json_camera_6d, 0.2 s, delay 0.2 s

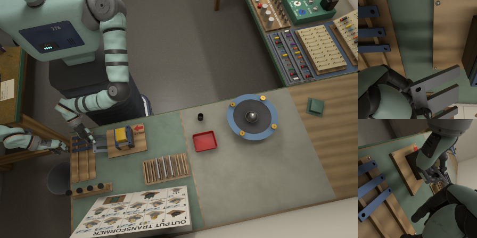R -544 155 1042, 16 62 76, 97 -24 -1, 11, tips 13 22 104, 13 57 105, 5 36 62. L -392 114 1034, 74 64 -21, 30 -60 -75, 1, tips 13 -32 104, 19 -45 105, 4 -45 105. Base. Camera 1097, -7 -37 -93
{"right": {"position": [-0.544, 0.155, 1.042], "rotation": [-0.174, -0.745, 0.644, 0.972, -0.235, -0.009], "gripper": 0.011, "thumb": [0.013, 0.022, 0.104], "index": [0.013, 0.057, 0.105], "middle": [0.005, 0.036, 0.062]}, "left": {"position": [-0.392, 0.114, 1.034], "rotation": [0.604, -0.486, 0.631, 0.299, -0.596, -0.745], "gripper": 0.001, "thumb": [0.013, -0.032, 0.104], "index": [0.019, -0.045, 0.105], "middle": [0.004, -0.045, 0.105]}, "base": [0.000, 0.000, 0.000]}

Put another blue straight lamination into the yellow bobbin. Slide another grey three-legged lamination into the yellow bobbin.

{"right": {"position": [-0.556, 0.167, 1.036], "rotation": [-0.176, -0.746, 0.642, 0.973, -0.233, -0.004], "gripper": 0.011, "thumb": [0.012, 0.022, 0.104], "index": [0.012, 0.056, 0.105], "middle": [0.005, 0.036, 0.062]}, "left": {"position": [-0.383, 0.100, 1.065], "rotation": [0.715, -0.585, 0.382, 0.083, -0.471, -0.878], "gripper": 0.000, "thumb": [0.014, -0.043, 0.100], "index": [0.017, -0.036, 0.101], "middle": [0.004, -0.042, 0.103]}, "base": [0.000, 0.000, 0.000]}
